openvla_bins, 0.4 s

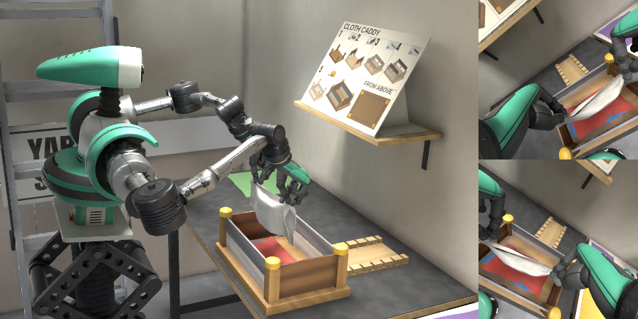R 120 108 1480, -19 90 39, 90 1 43, 0, tips 12 54 117, 22 41 122, 5 62 122, -10 43 56, -22 42 51. L 57 55 1622, -9 98 19, -92 -1 -39, 0, tips 12 -39 125, 24 -49 125, 6 -56 124, -10 -44 55, -22 -42 50. Base. Camera 1660, 2 -94 -34

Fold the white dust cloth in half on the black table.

121 152 130 123 124 138 0 128 128 128 128 128 128 128 128 128 128 128 128 128 128 128 121 152 130 123 123 139 0 127 128 127 128 127 128 128 128 128 128 128 128 128 128 128 128 128 128
